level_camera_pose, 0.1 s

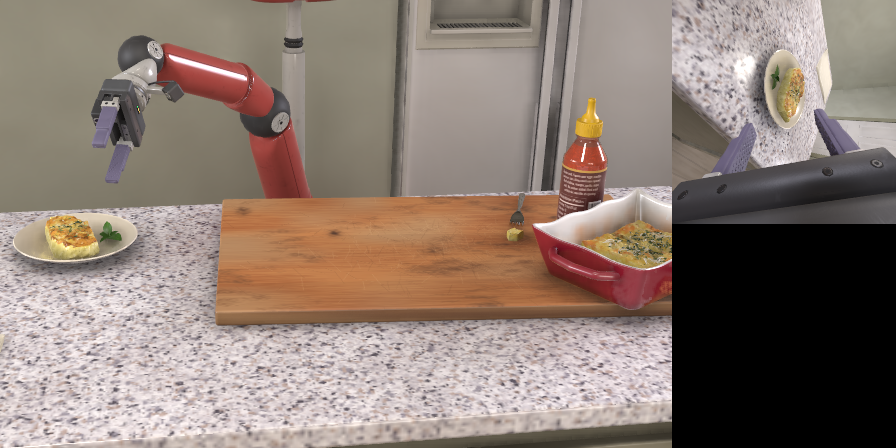R -349 535 1524, -12 51 -85, -7 -86 -50, 75. Camera 1539, 1 39 92, 100 -2 0
R413634631488551415493414450075

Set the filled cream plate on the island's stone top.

done
